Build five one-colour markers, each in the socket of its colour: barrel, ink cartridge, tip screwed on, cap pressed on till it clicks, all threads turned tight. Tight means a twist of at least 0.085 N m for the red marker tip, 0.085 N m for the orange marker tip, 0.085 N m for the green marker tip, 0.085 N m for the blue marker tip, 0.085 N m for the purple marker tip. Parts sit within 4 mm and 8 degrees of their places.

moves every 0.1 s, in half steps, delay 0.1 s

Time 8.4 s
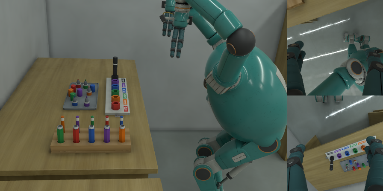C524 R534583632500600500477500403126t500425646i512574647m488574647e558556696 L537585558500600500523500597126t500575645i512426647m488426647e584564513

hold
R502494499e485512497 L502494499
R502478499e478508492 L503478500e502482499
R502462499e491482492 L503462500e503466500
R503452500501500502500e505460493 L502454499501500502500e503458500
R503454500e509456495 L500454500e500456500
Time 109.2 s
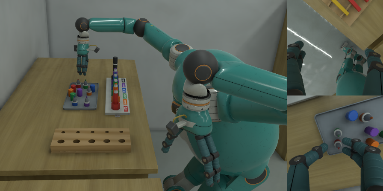C524 R424644634501600496495496400029t500476645i512523647m488523647e495588653 L532612406500600500434500575126t500575645i512426647m488426647e603576414

hold
hold
hold
hold
hold
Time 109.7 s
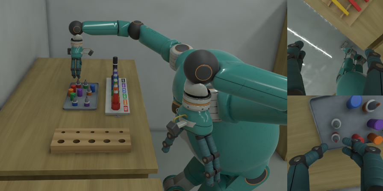C524 R420646633500600496498496400029t500476645i512523647m488523647e493589652 L532612406500600500434500575126t500575645i512426647m488426647e603576414

R503510497500498500500
R505524496
R503538497
R500544500
R500538500
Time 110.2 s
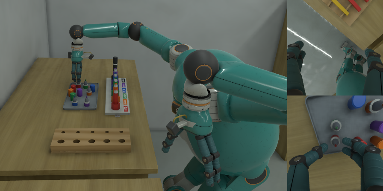C524 R421652633500600496498496400030t500476645i512523647m488523647e494590653 L532612406500600500434500575126t500575645i512426647m488426647e603576414

R500530500t500504500i500495500m500496500
R500518500t500505500i500494500m500495500
R500510500m500495500
Rt500505500i500494500m500495500
Rt500505500i500494500m500495500
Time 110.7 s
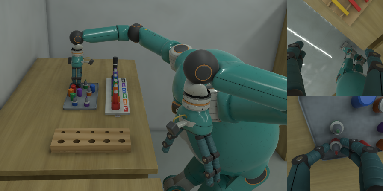C524 R421657633500600496498496400020t500481645i512518647m488518647e493593653 L532612406500600500434500575126t500575645i512426647m488426647e603576414

Rt500500501i500499500m500495500
Rt500502499i500497499m500498499
Rt500508497i500494497m500495498
Rt500513495i500491497m500493497
Rt500510496i500493497m500494498
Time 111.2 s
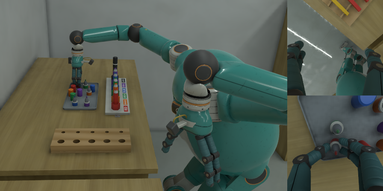C524 R421657633500600496498496400016t500482646i512515647m488516647e493593653 L532612406500600500434500575126t500575645i512426647m488426647e603576414

Rt500510496i500492497m500493497
hold
hold
R502468499501498502500
R506438495500492503500t500510496i500491497m500492497
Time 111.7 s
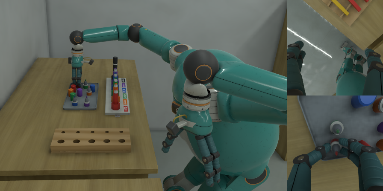C524 R421657633500600496499496400015t500483645i512515647m488516646e493593653 L532612406500600500434500575126t500575645i512426647m488426647e603576414

R521430478498472501500
R538442461499450498500t500511496e516472507
R549452447502432499500
R556460442502424499500m500491497
R557468438499420498500t500512495i500490496
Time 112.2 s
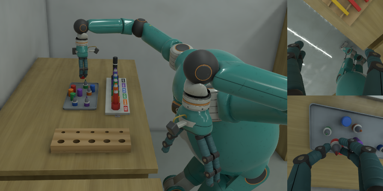C524 R430641624501600497540497408015t500483645i512515647m488516646e498587655 L532612406500600500434500575126t500575645i512426647m488426647e603576414

R557470438499420498500t500513495m500490497
R557474438500420500500
R557478438500420500500
R559480439500420497500e500490497
R557482438500420497500e498486494
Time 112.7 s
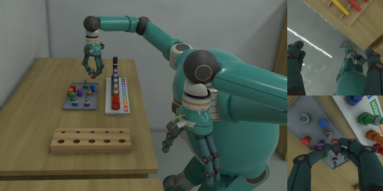C524 R446633607502600499592497461015t500483645i512515646m488516646e501584657 L532612406500600500434500575126t500575645i512426647m488426647e603576414

R557482438499420498500
R559482436499420498500
R559484436499420498500
R557486438502420499500
R557486438502420499500
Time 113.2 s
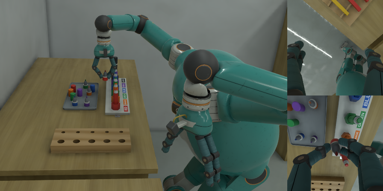C524 R463629590503600501593497535015t500483645i512515646m488516647e498582654 L532611406500600500434500575126t500575645i512426647m488426647e603576414

R557488438500422497500e470488470
R557492438499422498500
R557498440499422498500
R548508451499436498500
R535516464500454500500
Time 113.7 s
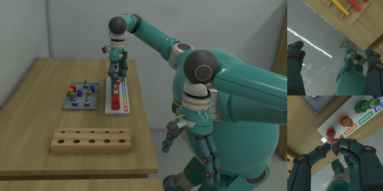C524 R478627574501600504545496589015t500483645i512515646m488516647e490580646 L532612406500600500434500575126t500575645i512426647m488426647e603576414

R518512480500476500500
hold
hold
hold
hold
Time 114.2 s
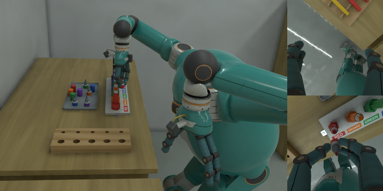C524 R481629570501600504531496595015t500483645i512515646m488516647e486581642 L532612406500600500434500575126t500575645i512426647m488426647e603576414

R484504505499494498500
R469508510500488497500
R471508508500488497500
R481508505499492498500
R490512503
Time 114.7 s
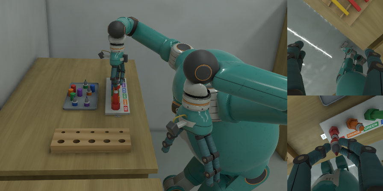C524 R476630572502600504524496597015t500483645i512515646m488516647e486583643 L532612406500600500434500575126t500575645i512426647m488426647e603576414

R497514503
R500516500
R500516500
R500516500e501500502
R500512500
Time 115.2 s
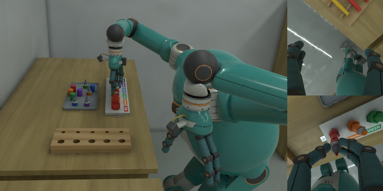C524 R476634572502600504524496597015t500483645i512515646m488516647e486585644 L532612406500600500434500575126t500575645i512426647m488426647e603576414

R500506500
hold
R500504500
hold
Ri500491498m500489496
R500504500500508500500
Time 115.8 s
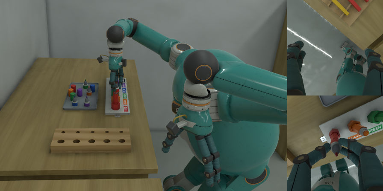C524 R476635572502600503524496597015t500483645i512515646m488516646e486584644 L532612406500600500434500575126t500575645i512426647m488426647e603576414

R500504500500532500500
R498504501500562500500
R498504501500590500500e507492505
R500504503500608500500
R500504503500614500500
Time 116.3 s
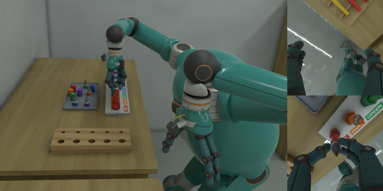C524 R475635572503600502569496573015t500483645i512515647m488515646e487584644 L532611406500600500434500575126t500575645i512426647m488426647e603576414

R498504501500614500500e511490507
R498504501500614500500
R500504503500616500500
R501504502499616498500e512492508
R501504502499614498500
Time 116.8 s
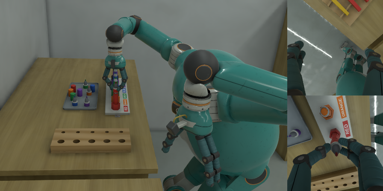C524 R475635572504600498594496465015t500483645i512515647m488515646e490581647 L532611406500600500434500575126t500575645i512426647m488426647e603576414

R501504502500614500500
R500504503500616500500e511488504
R501504502500614500500
R501504502500616500500
R501504502500616500500
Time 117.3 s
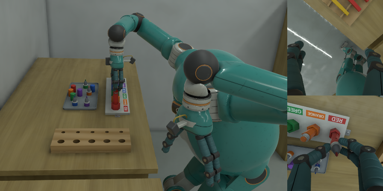C524 R476635573500600496516496401015t500483645i512515647m488515646e493578648 L532612406500600500434500575126t500575645i512426647m488426647e603576414

R503504500500616500500e503490497
R502504499500614500500
R500502500500614500500
R500504500500616500500e498490494
R502504499500616500500
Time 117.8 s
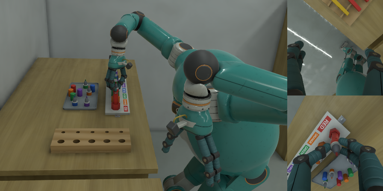C524 R476635573497600498429496430015t500483645i512515647m488515646e493577648 L532612406500600500434500575126t500575645i512426647m488426647e603576414

R502504499500616500500
R500504500500614500500e497488490
R499502498500614500500
R499502498500616500500
R499504498500616500500
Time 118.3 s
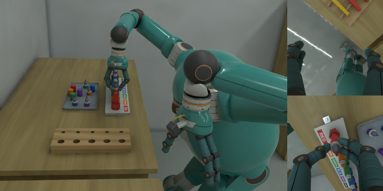C524 R476635572497600502404496528015t500483645i512515647m488515646e492573645 L532612406500600500434500575126t500575645i512426647m488426647e603576414

R500504500500616500500e498488491
R500502500500614500500
R499502498500608500500
R498504501500584500500
R498502501500558500500
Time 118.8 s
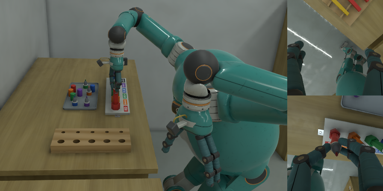C524 R476635572500600504473496596015t500483645i512515647m488515646e491571643 L532612406500600500434500575126t500575645i512426647m488426647e603576414

R500502500500530500500
hold
hold
Rt500511496m500491497
R500500500501498502500t500505499i500496499m500496499
R500498500501492502500t500499500i500501500m500501500e503490497
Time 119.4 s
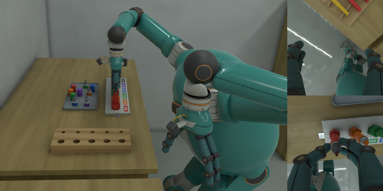C524 R476635572501600504492496600015t500483645i512515647m488515646e491571643 L532612406500600500434500575126t500575645i512426647m488426647e603576414

R500498500500478500500t500498500i500502500m500502500
R502500499500442500500t500497500i500503500m500503500
R503500500500408500500t500497500i500504500m500504500
R501500502500392500500t500495500i500507500m500506500
R501500502499390498500i500505499m500504500e505508509
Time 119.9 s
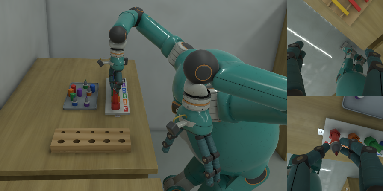C524 R476635572498600504453496588022t500480646i512518647m488519647e492571643 L532612406500600500434500575126t500575645i512426647m488426647e603576414

R501500502499390498500t500498500
R500500503500390500500
R500500503500388500500
R500500503500390500500e507506512
R500500503500390500500
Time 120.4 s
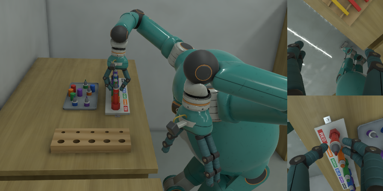C524 R476635572496600500400496504029t500476646i512523646m488523647e493574646 L532611406500600500434500575126t500575645i512426647m488426647e603576414

R498500501500388500500
R498500501500390500500
R498500501500390500500e501508504
R498500501500390500500
R498500501500390500500
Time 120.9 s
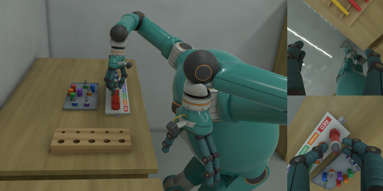C524 R476635573498600496454496411029t500476646i512523646m488523647e493577648 L532611406500600500434500575126t500575645i512426647m488426647e603576414

R498502501500390500500e497504497
R499502498500388500500
R499500498500388500500
R497500500500388500500
R497500500500390500500
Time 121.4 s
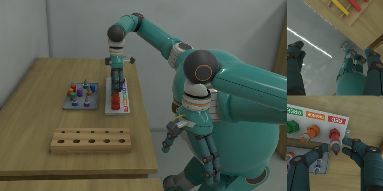C524 R476635573502600496544496410029t500476646i512523646m488523647e492579648 L532612406500600500434500575126t500575645i512426647m488426647e603576414

R499500498500390500500e489508493
R500500497500388500500
R500500497500394500500t500505500i500496500m500496500
R499500498500420500500i500495500m500495500e492500491
R499500498500448500500t500505500m500495500
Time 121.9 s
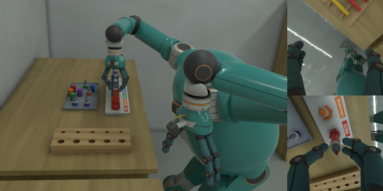C524 R475635572504600499599495491028t500477646i512523646m488522647e489582646 L532612406500600500434500575126t500575645i512426647m488426647e603576414

R500500500500474500500t500505500i500495500m500495500
Rt500505500i500495500m500495500
Rt500501500i500495500m500495500
R500500500500506500500t500504498i500498499m500497499
R500500500501528502500t500509496i500495497m500494497
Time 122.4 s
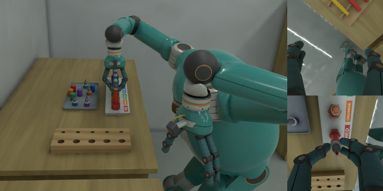C524 R475635572505600500599495515017t500482646i512517647m488517647e489582645 L532612406500600500434500575126t500575645i512426647m488426647e603576414

R501502502501556502500t500514494i500492496m500491496
R501500502500584500500
R500500503500604500500t500513495i500491497
R500500503500612500500e514488511
R501500502500614500500m500490496
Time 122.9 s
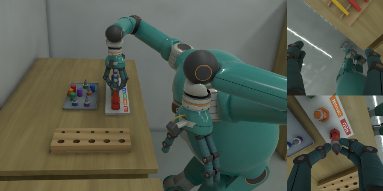C524 R475635573504600498585496448015t500484645i512516646m488516646e491580647 L532612406500600500434500575126t500575645i512426647m488426647e603576414

R503500500500614500500
R503500500500614500500e509490505
R503500500500614500500
R503500500500614500500
R502500499500614500500e506488501
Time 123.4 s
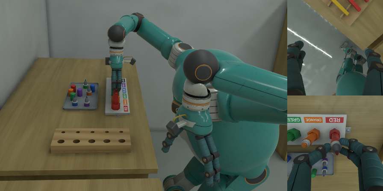C524 R476635573501600496507496400015t500484645i512516646m488516646e493578648 L532611406500600500434500575126t500575645i512426647m488426647e603576414

R502500499500614500500
R502500499500616500500
R502500499500616500500
R500500497500614500500e498486491
R500500497500614500500
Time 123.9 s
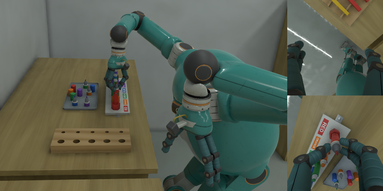C524 R476635573497600498415496447015t500484645i512516646m488516646e493576647 L532611406500600500434500575126t500575645i512426647m488426647e603576414

R500500497501614502500
R500500497501614502500
R499500498500614500500e498486491
R499500498500614500500
R499500498500614500500
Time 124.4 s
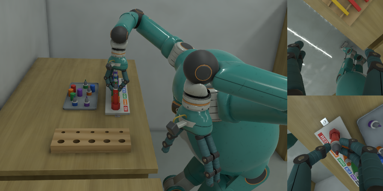C524 R476636572497600502412496548015t500484645i512516646m488516646e492573645 L532612406500600500434500575126t500575645i512426647m488426647e603576414

R497500500500610500500
R497500500500590500500e501490494
R499500498500562500500
R499500498501534502500
hold
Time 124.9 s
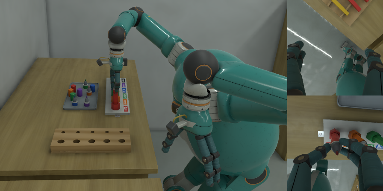C524 R476636572500600504481496598015t500484645i512516646m488516646e492571643 L532612406500600500434500575126t500575645i512426647m488426647e603576414

hold
hold
R500498500t500506498i500496499m500495499
Rt500499500i500499500m500499500
R500498500500492500500t500499500i500501500m500501500
R501500502500478500500t500498500i500503500m500503500
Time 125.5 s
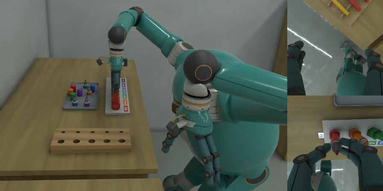C524 R476635572500600504485496599017t500482645i512517646m488516647e491570642 L532612406500600500434500575126t500575645i512426647m488426647e603576414

R501500502499442498500t500497500i500504500m500504500
R501500502499408498500t500495500i500505500m500505500
R501500502500394500500e504506507
R501500502500392500500t500497500i500502500m500503500
R501500502500390500500
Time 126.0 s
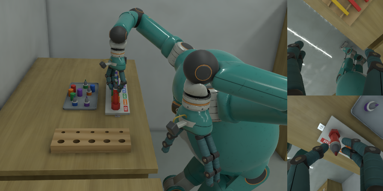C524 R476635572497600503425496566028t500477646i512522646m488522647e492572644 L532612406500600500434500575126t500575645i512426647m488426647e603576414

R501500502500390500500t500499500
R500500503500390500500e506508511
R500500503500392500500
R501500502500390500500
R501502502500390500500e504510507
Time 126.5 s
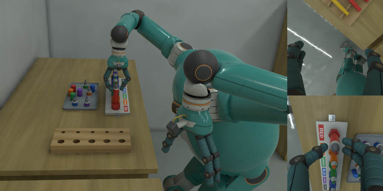C524 R476635573496600499405496470029t500476646i512523646m488523647e493575647 L532612406500600500434500575126t500575645i512426647m488426647e603576414

R498502501502392499500
R498500501502392499500
R498500501499390498500e503504503
R496500501499390498500
R497500500500392500500
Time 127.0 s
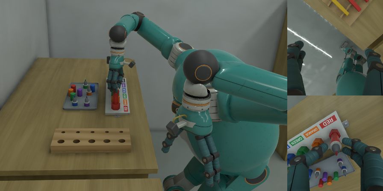C524 R476635573500600496476496403029t500476646i512523646m488523647e493577648 L532612406500600500434500575126t500575645i512426647m488426647e603576414

R500500500500390500500
R499500498500390500500
R497500500500390500500e492504494
R497500500500390500500
R499500498500390500500
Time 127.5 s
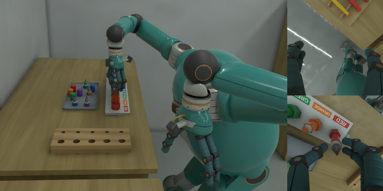C524 R475635573503600497570496429029t500476646i512523646m488523647e491580647 L532612406500600500434500575126t500575645i512426647m488426647e603576414

R500500497500390500500
R499500498500396500500t500504500i500496500m500495500e491504492
R499500498500420500500t500505500
R500500497500448500500t500505500i500496500m500494500
R500500500500474500500t500505500i500496500m500494500
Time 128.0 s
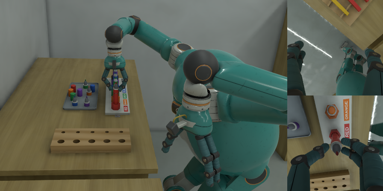C524 R475635572504600500599496509023t500480646i512520646m488519647e489582645 L532612406500600500434500575126t500575645i512426647m488426647e603576414

Rt500505500i500496500m500494500
Rt500501500i500496500m500497500
R500500500500506500500t500503499i500499500m500497499
R500500500500528500500t500508497i500496498m500494497
R500502500500556500500t500513495i500493497m500491496
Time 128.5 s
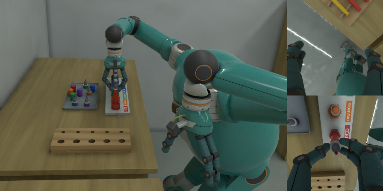C524 R475635572504600501599496512017t500482646i512517647m488516647e488582645 L532612406500600500434500575126t500575645i512426647m488426647e603576414

R501502502500584500500t500514494i500491496m500490496
R500500503500604500500i500490497e513488510
R501500502500612500500m500490497
R501500502500614500500
R501500502500616500500e512490508
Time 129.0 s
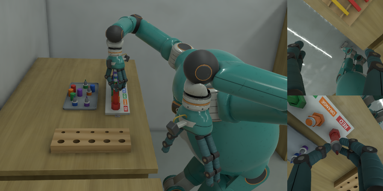C524 R475636573503600497573496432015t500484645i512517646m488515646e491580647 L532612406500600500434500575126t500575645i512426647m488426647e603576414

R501500502500614500500
R503500500501612502500
R503500500500614500500e507488499
R502500499500614500500
R502500499500616500500
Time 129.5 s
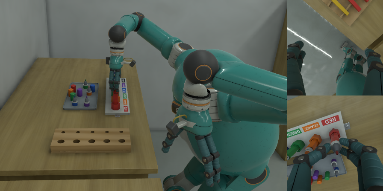C524 R476636573499600496475496403014t500484645i512517646m488515647e493578648 L532612406500600500434500575126t500575645i512426647m488426647e603576414

R502500499500614500500
R502500499500614500500e499488493
R500500497500614500500
R500500497500614500500
R500500497500614500500e497486490
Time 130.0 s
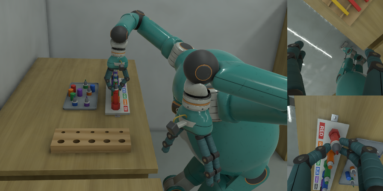C524 R476636573497600499403496475014t500484645i512517646m488515647e493575647 L532611406500600500434500575126t500575645i512426647m488426647e603576414

R500500497500616500500
R500500497500616500500
R499500498500614500500
R499500498500614500500e497488490
R499500498501610502500
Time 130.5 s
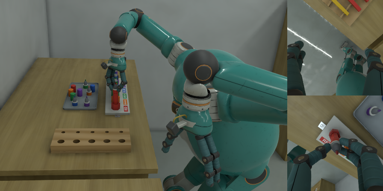C524 R476636572498600503432497573014t500484645i512517646m488515647e492573644 L532612406500600500434500575126t500575645i512426647m488426647e603576414

R499500498501588502500
R497500500500562500500
R498500501500534500500
R500500500500512500500
hold
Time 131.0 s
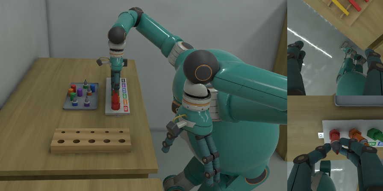C524 R476636572500600504485496599014t500484645i512517646m488515647e491571643 L532612406500600500434500575126t500575645i512426647m488426647e603576414

R500500500
Rt500509497i500492497m500493497
Rt500503499i500497499m500497499
R500498500t500499500i500501500m500501500
R500498500500492500500t500498500i500502500m500502500
R500500500500476500500t500497500i500504500m500503500
R501500502500442500500t500496500i500504500m500504500e503500500
